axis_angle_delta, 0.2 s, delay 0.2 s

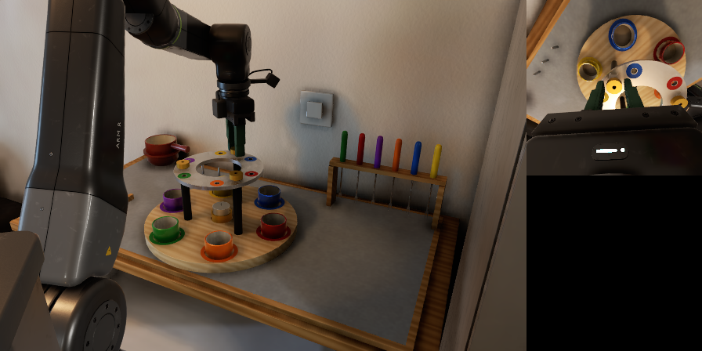R 524 -289 174, 0 0 -100, -98 -20 0, 33. Base. Camera -337 -146 511, 88 -21 -42, -23 -97 -1

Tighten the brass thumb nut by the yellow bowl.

position: -0.1 0.0 0.0; rotation: 0.00 0.00 1.00 51.3
base: 0.0 0.0 0.0
